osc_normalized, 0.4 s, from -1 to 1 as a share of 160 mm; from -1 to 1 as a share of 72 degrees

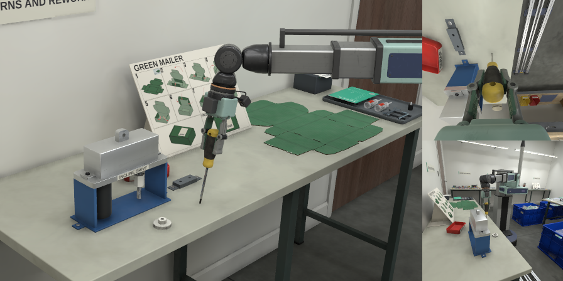R 522 -514 937, 20 0 -98, 2 100 0, 31. Camera 1678 520 1581, -69 -62 -38, -68 73 5

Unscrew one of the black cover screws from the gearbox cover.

[0.042, -0.052, 0.325, 0.005, 0.027, -0.211, 0.43]
